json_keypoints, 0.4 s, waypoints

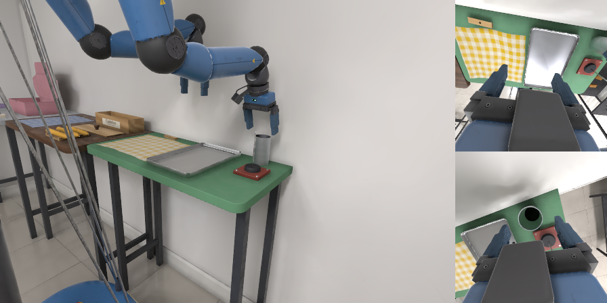R 585 -259 133, 31 -3 -95, -11 -99 -1, 94. L 532 14 234, 0 0 -100, 0 -100 0, 94. Camera -129 -643 289, 77 56 -30, 60 -80 5
{"right": {"points": [548.8, -256.2, 247.1, 591.8, -202.8, 133.3, 579.0, -316.1, 132.5]}, "left": {"points": [531.9, 13.5, 353.7, 531.9, -43.4, 233.7, 531.8, 70.6, 233.8]}}

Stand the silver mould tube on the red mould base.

{"right": {"points": [568.2, -255.9, 185.6, 611.5, -202.8, 71.8, 598.9, -316.1, 71.2]}}
